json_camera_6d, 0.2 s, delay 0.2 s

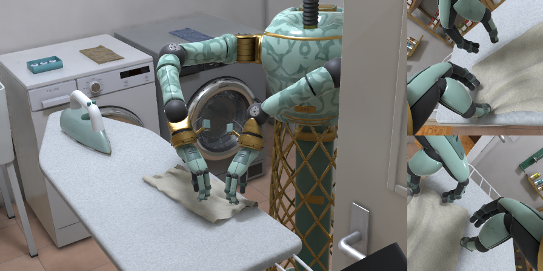R -9 135 1372, 5 91 42, 38 37 -85, 31, tips 12 18 104, 18 61 105, 3 61 105. L 83 144 1398, 5 91 42, 48 -39 78, 38, tips 12 -14 104, 18 -65 105, 3 -65 105. Camera 1642, -6 -90 -42
{"right": {"position": [-0.009, 0.135, 1.372], "rotation": [0.925, -0.199, 0.324, 0.377, 0.368, -0.850], "gripper": 0.031, "thumb": [0.012, 0.018, 0.104], "index": [0.018, 0.061, 0.105], "middle": [0.003, 0.061, 0.105]}, "left": {"position": [0.083, 0.144, 1.398], "rotation": [-0.873, -0.162, 0.459, 0.484, -0.389, 0.784], "gripper": 0.038, "thumb": [0.012, -0.014, 0.104], "index": [0.018, -0.065, 0.105], "middle": [0.003, -0.065, 0.105]}}

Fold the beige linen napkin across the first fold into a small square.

{"right": {"position": [0.014, 0.168, 1.349], "rotation": [0.803, -0.262, 0.536, 0.595, 0.286, -0.751], "gripper": 0.032, "thumb": [0.012, 0.017, 0.105], "index": [0.018, 0.061, 0.105], "middle": [0.003, 0.061, 0.105]}, "left": {"position": [0.084, 0.146, 1.403], "rotation": [-0.911, -0.127, 0.393, 0.410, -0.403, 0.818], "gripper": 0.039, "thumb": [0.012, -0.014, 0.105], "index": [0.018, -0.065, 0.105], "middle": [0.003, -0.065, 0.105]}}
